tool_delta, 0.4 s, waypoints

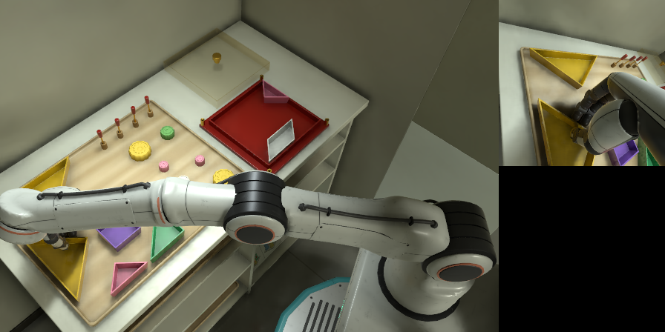R -388 1010 508, 1 99 -13, -4 13 99, 13, tips 21 49 176, 34 83 178, 9 84 178, -14 57 93, -30 55 85. Base. Camera 1044, 4 81 58, 100 -4 0

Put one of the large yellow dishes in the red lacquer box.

R500500500500500500491t500504500i500495500m500495500r500500500l501500499 B500501500
